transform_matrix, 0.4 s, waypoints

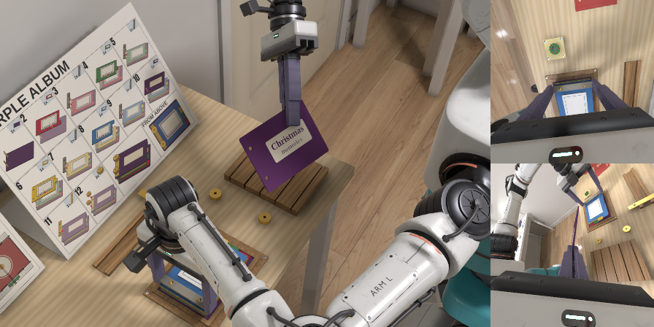R 389 148 1024, -51 63 -59, 66 -15 -73, 3. L 388 468 869, 0 0 -100, 100 6 0, 99. Base. Camera -36 867 1915, 37 -51 -77, -80 -59 0
right matrix: 0.548 0.663 -0.511 0.389 0.764 -0.147 0.629 0.148 0.342 -0.734 -0.586 1.024; gripper: 0.003
left matrix: -0.058 0.998 -0.003 0.388 0.998 0.058 0.002 0.468 0.002 -0.003 -1.000 0.869; gripper: 0.099
base: 0.000 0.000 0.000

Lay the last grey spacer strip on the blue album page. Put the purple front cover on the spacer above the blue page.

right matrix: 0.625 0.545 -0.559 0.386 0.728 -0.150 0.669 0.161 0.281 -0.825 -0.491 1.024; gripper: 0.000
left matrix: -0.058 0.998 -0.001 0.388 0.998 0.058 0.002 0.468 0.002 -0.001 -1.000 0.861; gripper: 0.090
